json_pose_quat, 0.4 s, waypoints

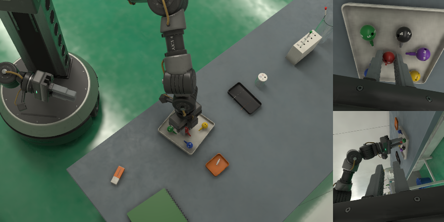R 406 335 150, 18 97 -15, 6 -17 -98, 18. L 432 720 22, 11 13 -99, -73 68 0, 22. Camera 928 605 1246, -42 3 -91, -7 100 7
{"right": {"position": [0.406, 0.335, 0.150], "rotation": [0.645, -0.758, 0.034, -0.087], "gripper": 0.018}, "left": {"position": [0.432, 0.720, 0.022], "rotation": [0.078, -0.398, 0.913, 0.035], "gripper": 0.022}}

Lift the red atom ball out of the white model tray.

{"right": {"rotation": [0.646, -0.757, 0.030, -0.091]}, "left": {"position": [0.432, 0.720, 0.027], "gripper": 0.000}}
